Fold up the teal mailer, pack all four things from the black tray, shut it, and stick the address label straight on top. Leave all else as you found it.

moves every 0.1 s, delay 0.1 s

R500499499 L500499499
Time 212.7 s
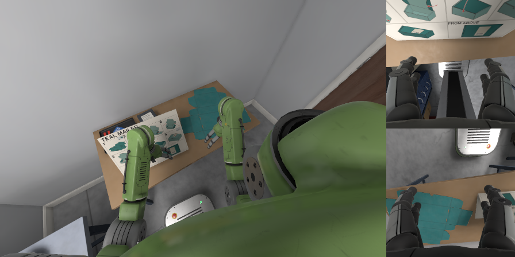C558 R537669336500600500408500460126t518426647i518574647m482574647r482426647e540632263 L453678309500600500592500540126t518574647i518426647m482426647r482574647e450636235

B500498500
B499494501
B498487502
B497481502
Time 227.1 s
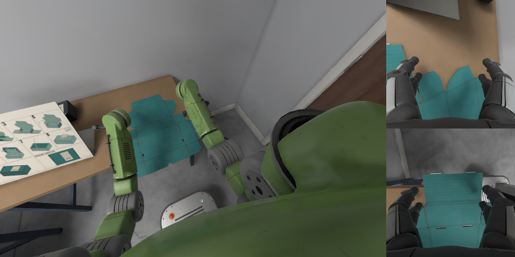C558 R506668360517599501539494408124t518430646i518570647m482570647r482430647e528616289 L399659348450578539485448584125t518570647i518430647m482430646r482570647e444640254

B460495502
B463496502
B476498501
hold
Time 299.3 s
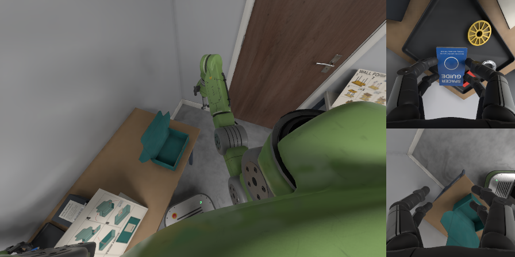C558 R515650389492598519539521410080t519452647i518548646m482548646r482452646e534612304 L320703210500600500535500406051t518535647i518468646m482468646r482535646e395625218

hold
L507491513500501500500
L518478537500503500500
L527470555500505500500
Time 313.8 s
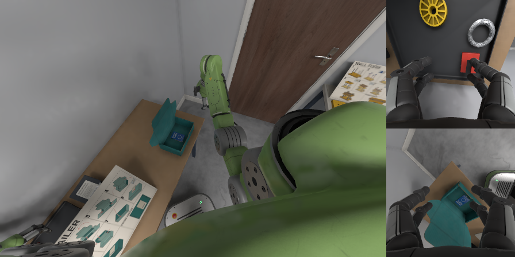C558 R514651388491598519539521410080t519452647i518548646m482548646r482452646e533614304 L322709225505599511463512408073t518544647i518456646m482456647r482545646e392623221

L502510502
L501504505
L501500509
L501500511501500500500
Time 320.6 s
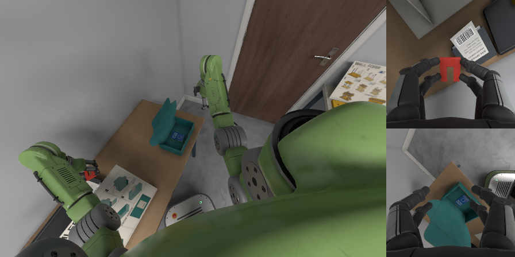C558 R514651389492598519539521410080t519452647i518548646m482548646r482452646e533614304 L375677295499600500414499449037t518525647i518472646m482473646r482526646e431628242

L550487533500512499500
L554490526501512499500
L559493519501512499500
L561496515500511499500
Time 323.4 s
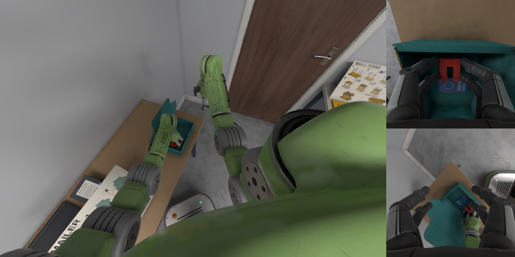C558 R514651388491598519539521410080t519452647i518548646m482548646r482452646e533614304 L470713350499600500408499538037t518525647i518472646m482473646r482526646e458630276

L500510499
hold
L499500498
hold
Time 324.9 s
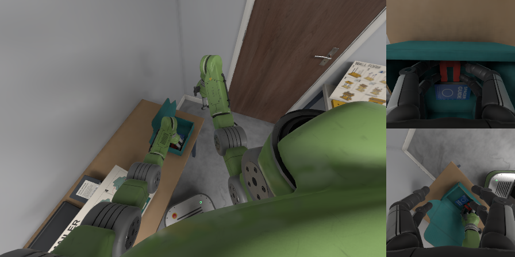C558 R514651388491598519539521410080t519452647i518548646m482548646r482452646e533614304 L469718350500600500407499538037t518525647i518472647m482473646r482526646e458630277

Lt500501500i500498500m500498500r500501500
Lt500501500i500498500m500498500r500502500
Lt500502500i500497500m500498500r500502500
Lt500509500i500492500m500492500r500508500
Lt500514500i500487500m500487500r500513500
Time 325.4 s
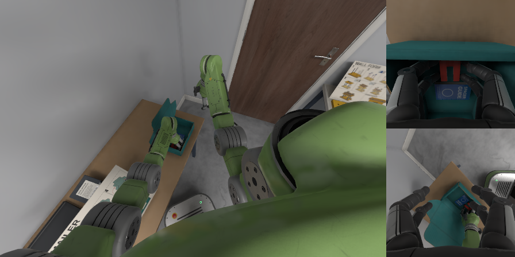C558 R514651388491598519539521410080t519452647i518548646m482548646r482452646e533614304 L469718350500600500407499538044t518528647i518468647m482470647r482530647e458630277

Lt500516500i500486500m500485500r500515500
Lm500490500
Li500496500
hold
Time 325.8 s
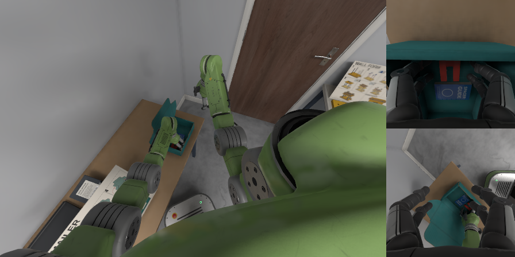C558 R514651388491598519539521410080t519452647i518548646m482548646r482452646e533614304 L469718350500600500407499538075t518545647i518454647m482455647r482544647e458630277

hold
hold
L499495499
L499488498
L500476498
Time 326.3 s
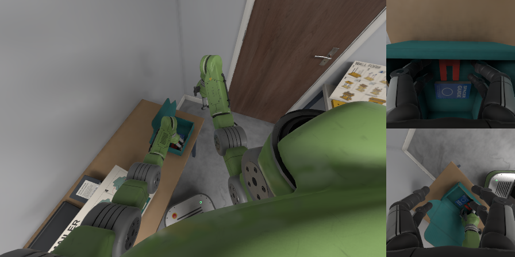C558 R514651388491598519539521410080t519452647i518548646m482548646r482452646e533614304 L469716350499600500407499538076t518546647i518454647m482455647r482545647e458630276

L500463498
L500454497
L500450495
L498455482
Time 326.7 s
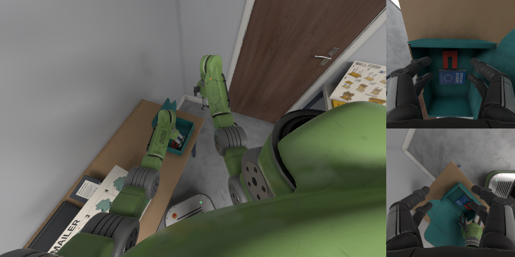C558 R514651388491598519539521410080t519452647i518548646m482548646r482452646e533614304 L469703349500600501407499538076t518546647i518454647m482455647r482545647e458630272

L495468460
L493477444
L493479439
L492479440
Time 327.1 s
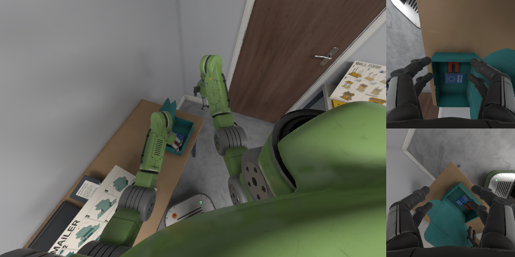C558 R514651388491598519539521410080t519452647i518548646m482548646r482452646e533614304 L467686331500600502407499538076t518546647i518454647m482455647r482545647e455633257

L491480443
L480482456
L464486477
L451489495
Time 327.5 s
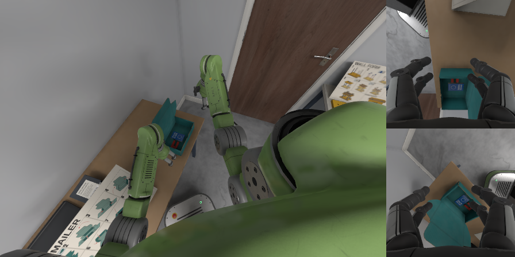C558 R514651389491598519539521410080t519452647i518548646m482548646r482452646e533614305 L462678313500600502407499538076t518546647i518454647m482455647r482545647e452634237

L442491506
L438491510
L438491510
L438491509
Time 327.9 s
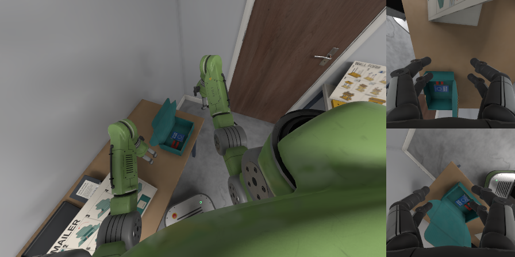C558 R514651389491598519539521410080t519452647i518548646m482548646r482452646e533614304 L435674314501600501407500538076t518546647i518454647m482455647r482545647e448630239

L438490509
L438491508
L439493506
L440496498
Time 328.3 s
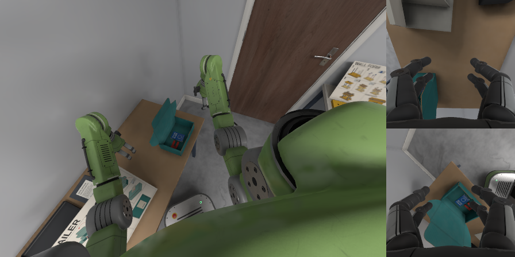C558 R514651389491598519539521410080t519452647i518548646m482548646r482452646e533614304 L409670319501600500407500538076t518546647i518454647m482455647r482545647e440626249

L442499488
L445503481
L445504478
L445504478
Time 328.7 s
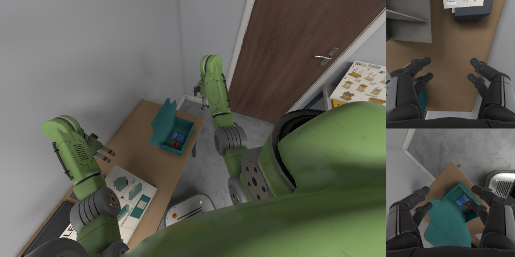C558 R515651388491598519539521410080t519452647i518548646m482548646r482452646e533614304 L387670315500600500407500538076t518546647i518454647m482455647r482545647e430623252

L445504478
L458503483
L481501491
Le499478499
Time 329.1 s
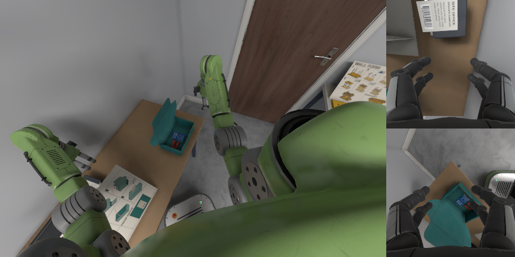C558 R515651388492598519539521410080t519452647i518548646m482548646r482452646e534614304 L365672307500600500407500538076t518546647i518454647m482455647r482545647e420621253

L502499499
hold
B503497500
B511488500
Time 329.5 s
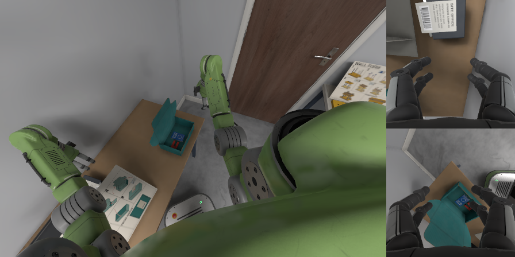C558 R515651388492598519539521410080t519452647i518548646m482548646r482452646e533614304 L364672306500600500407500538076t518546647i518454647m482455647r482545647e419621253

B522477500
B531469500
B533466500
B529470500
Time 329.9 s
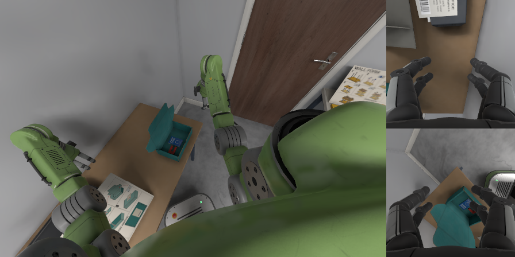C558 R515650390492598520539522411080t519452647i518548646m482548646r482452646e535614308 L365672308500600501407499538076t518546647i518454647m482455647r482545647e421622257

B519479500
hold
hold
hold
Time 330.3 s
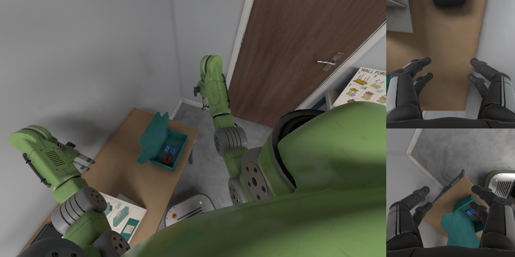C559 R514653385491598518539520410080t519452647i518548646m482548646r482452646e531614297 L363672303499600499408499538076t518546647i518454647m482455647r482545647e418621247

hold
hold
hold
hold
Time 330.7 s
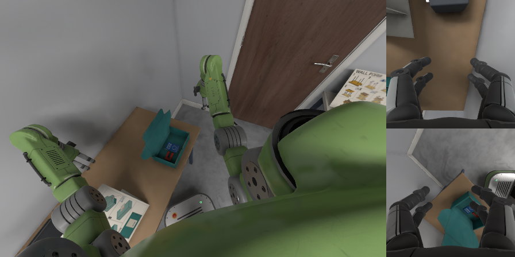C558 R515650390492598520539522411080t519452647i518548646m482548646r482452646e535614307 L364672308500600501407499538076t518546647i518454647m482455647r482545647e421622257

hold
hold
hold
R499497496 L491505472
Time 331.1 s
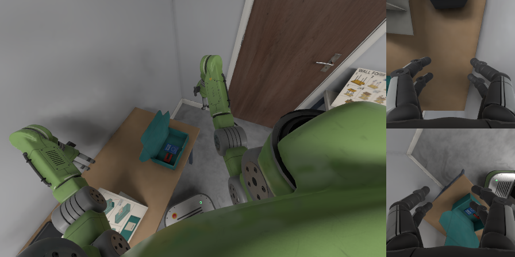C558 R514651388491598519539521410080t519452647i518548646m482548646r482452646e533614303 L364672306499600500407499538076t518546647i518454647m482455647r482545647e419621252

L484512452
L483515444
L483515444
L483514443
